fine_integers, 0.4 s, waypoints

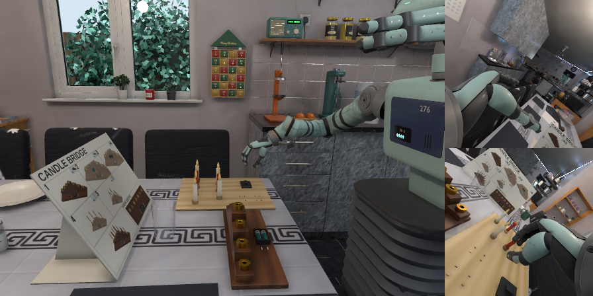R 477 -311 139, 30 1 -96, 96 1 30, 22, tips 13 22 104, 20 57 105, 6 56 105. L 457 355 505, 85 -51 -15, -52 -85 -4, 81, tips 13 10 103, 18 -89 104, 3 -89 105. Base. Camera 637 672 464, -5 -96 -26, -100 5 2
47697,-31118,13930,20540,20707,3171,2158,1295,2233,10429,2017,5654,10537,568,5648,10499,45672,35547,50462,20739,-6187,18064,8060,1268,1025,10333,1784,-8897,10429,343,-8946,10527,0,0,0

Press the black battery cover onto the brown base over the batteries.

47854,-39743,9325,21671,21889,962,2140,1297,2237,10439,1956,5619,10555,524,5699,10467,45689,35583,50434,20759,-6189,18077,8060,1267,1024,10334,1784,-8896,10429,343,-8945,10527,-1,42,1
